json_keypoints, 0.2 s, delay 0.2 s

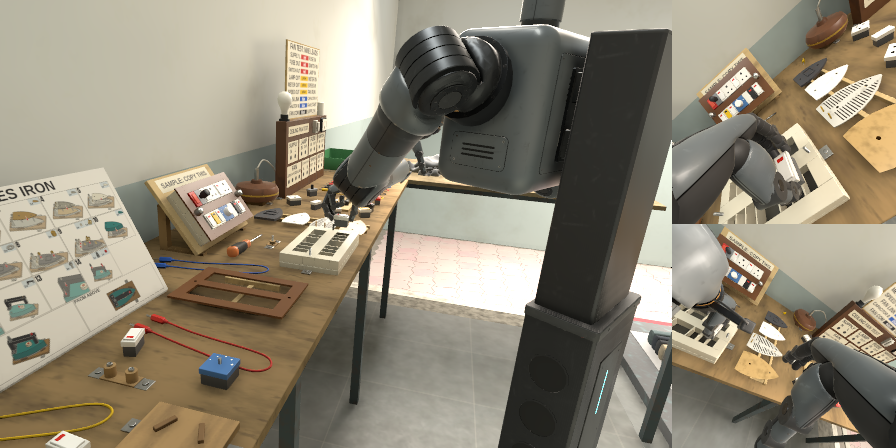R 540 -303 230, -2 0 -100, 94 34 -2, 96, tips 17 -13 122, 29 106 123, 6 107 125, -18 107 121. L 585 -86 98, -1 0 -100, -84 -55 1, 40, tips 17 -18 124, 26 -74 125, 6 -74 125, -14 -42 56. Base. Camera -320 777 463, 70 -65 -30, -67 -74 6
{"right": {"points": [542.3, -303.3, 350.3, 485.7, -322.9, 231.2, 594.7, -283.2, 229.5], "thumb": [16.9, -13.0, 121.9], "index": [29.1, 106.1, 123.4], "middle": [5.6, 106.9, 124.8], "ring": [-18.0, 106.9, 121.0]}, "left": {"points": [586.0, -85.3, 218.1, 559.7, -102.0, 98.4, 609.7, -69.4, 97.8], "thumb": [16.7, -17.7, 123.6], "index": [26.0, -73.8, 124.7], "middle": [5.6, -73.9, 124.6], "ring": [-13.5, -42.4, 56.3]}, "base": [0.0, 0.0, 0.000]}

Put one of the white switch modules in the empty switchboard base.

{"right": {"points": [542.1, -302.3, 351.3, 485.5, -321.9, 232.2, 594.5, -282.2, 230.4], "thumb": [16.8, -12.7, 121.9], "index": [29.0, 106.2, 123.8], "middle": [5.6, 106.4, 124.7], "ring": [-18.0, 106.8, 121.1]}, "left": {"points": [586.0, -86.4, 205.9, 567.0, -99.4, 86.0, 604.4, -74.6, 85.8], "thumb": [18.6, -36.6, 120.3], "index": [25.0, -64.5, 122.7], "middle": [5.6, -64.7, 122.2], "ring": [-13.4, -42.4, 56.2]}, "base": [0.0, 0.0, 0.001]}
